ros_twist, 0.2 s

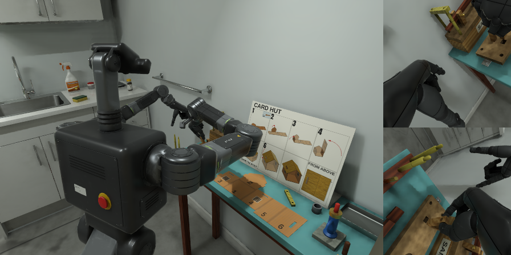R 591 9 88, 31 -33 -89, 42 89 -18, 3, tips 15 33 125, 16 58 126, 7 45 65, -10 42 57, -22 41 52. L 677 180 104, 0 0 -100, -65 76 0, 72, tips 15 12 123, 15 -106 124, 6 -43 74, -10 -40 66, -21 -39 59. Base. Camera -357 -504 623, 78 47 -41, 50 -87 -5

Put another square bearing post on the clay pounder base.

right_twist: {linear: {x: 0.001, y: 0.000, z: -0.004}, angular: {x: 0.00, y: 0.00, z: 0.00}}
right_gripper: {position: 0.000}
right_thumb: {thumb_x: 0.000, thumb_y: 0.000, thumb_z: 0.000}
right_index: {index_x: 0.000, index_y: 0.000, index_z: 0.000}
right_middle: {middle_x: 0.000, middle_y: 0.000, middle_z: 0.000}
right_ring: {ring_x: 0.000, ring_y: 0.000, ring_z: 0.000}
right_little: {little_x: 0.000, little_y: 0.000, little_z: 0.000}
left_twist: {linear: {x: 0.000, y: 0.000, z: 0.000}, angular: {x: 0.00, y: 0.00, z: 0.00}}
left_gripper: {position: 0.072}
left_thumb: {thumb_x: 0.000, thumb_y: 0.000, thumb_z: 0.000}
left_index: {index_x: 0.000, index_y: 0.000, index_z: 0.000}
left_middle: {middle_x: 0.000, middle_y: 0.000, middle_z: 0.000}
left_ring: {ring_x: 0.000, ring_y: 0.000, ring_z: 0.000}
left_little: {little_x: 0.000, little_y: 0.000, little_z: 0.000}
cmd_vel: {linear: {x: 0.000, y: 0.000}, angular: {z: 0.00}}
